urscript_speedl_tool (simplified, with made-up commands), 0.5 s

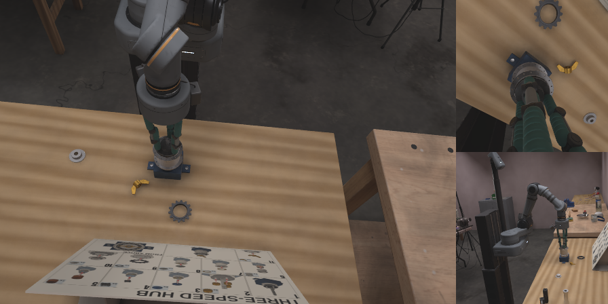R -66 668 420, 0 100 0, -20 0 -98, 33. Base. Camera 795, 10 85 52, 99 -12 0

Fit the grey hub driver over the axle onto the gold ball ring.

speedl(in_tool([0.000, 0.000, 0.007, 0.00, 0.00, 0.00]), a=5)
rq_move(168)
set_base([0.000, 0.000, 0.000])
